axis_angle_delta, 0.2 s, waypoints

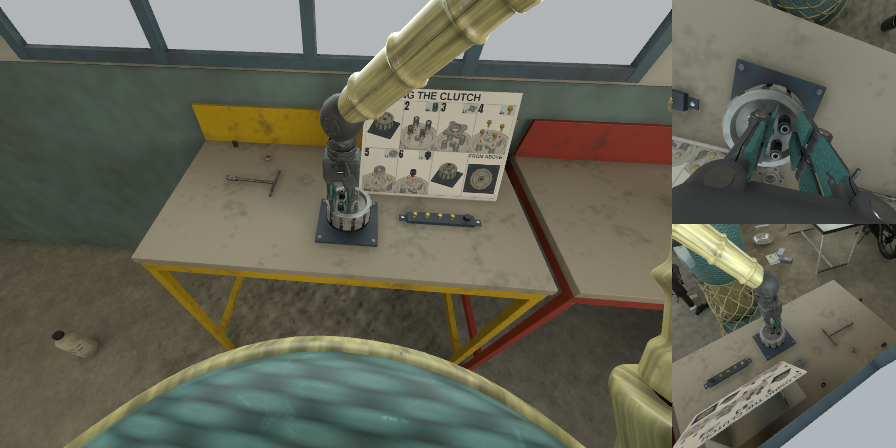R 631 78 110, 1 0 -100, -7 100 0, 26. Base. Camera 126 12 636, 63 10 -77, 15 -99 0

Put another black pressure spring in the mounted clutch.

position: -0.1 0.0 0.5
